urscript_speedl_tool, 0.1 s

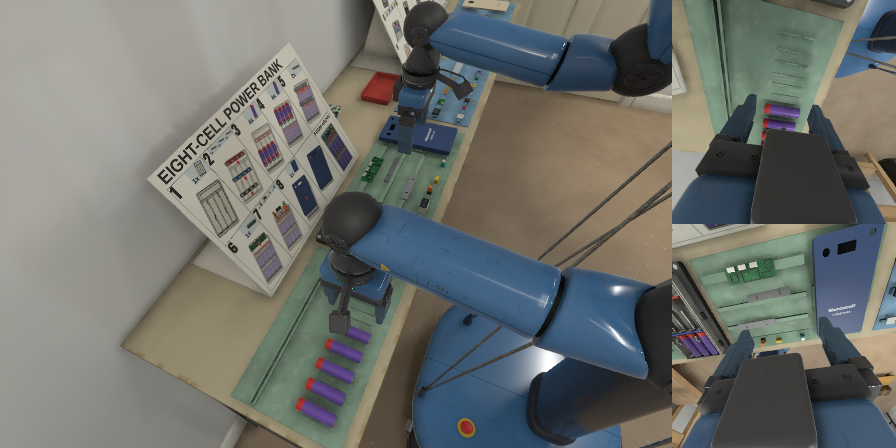R 133 522 643, 0 100 0, 42 0 91, 94. L -2 567 267, 0 100 1, 90 0 -43, 75. Base. Camera 626, -5 79 61, 100 7 0

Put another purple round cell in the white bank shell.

speedl(in_tool([0.000, 0.000, 0.000, 0.00, 0.00, 0.00]), a=5) # right
rq_move(0) # right
speedl(in_tool([-0.077, 0.010, 0.022, 0.00, 0.00, 0.00]), a=5) # left
rq_move(52) # left
set_base([0.000, 0.000, 0.00])
